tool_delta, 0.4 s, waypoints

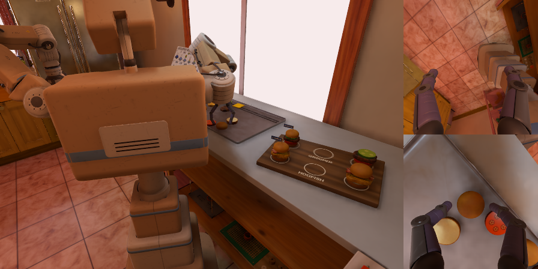R 80 537 1093, -5 94 -34, -99 0 15, 73, tips 0 -45 146, 0 45 146. L -633 363 968, 0 100 0, 99 0 13, 126, tips 0 75 146, 0 -74 147. Base. Camera 572, -3 49 87, 100 5 0

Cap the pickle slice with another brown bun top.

R495500514500500500501t500500500i500501500 L500500500500500500500 B500500500
